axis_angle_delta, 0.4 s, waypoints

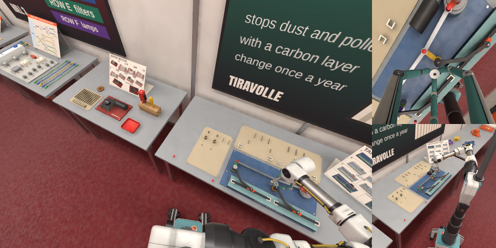R 380 -519 106, -4 1 -100, -97 23 4, 21, tips 0 -16 199, 16 9 199, -14 9 199. Base. Camera 45 -4 1179, 55 8 -83, 13 -99 -1

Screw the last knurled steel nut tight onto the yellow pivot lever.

position: -0.3 -0.7 -0.1; rotation: -0.02 -0.02 1.00 2.6; gripper: 0.6; thumb: 0.0 1.2 -0.4; index: -1.7 -0.9 -0.7; middle: 1.6 -0.8 -0.6
base: 0.0 0.0 0.0
